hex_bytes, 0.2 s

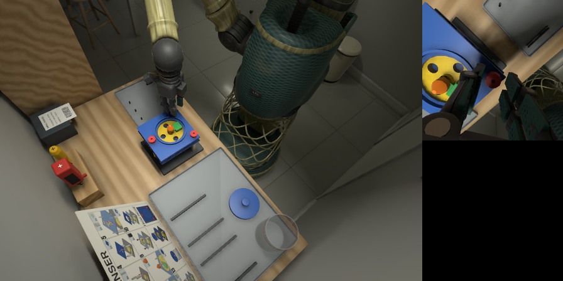R -73 708 512, 1 100 0, 42 -1 91, 34. Camera 879, 8 88 47, 100 -9 0

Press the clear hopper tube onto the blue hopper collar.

72E7A375E80480275E565
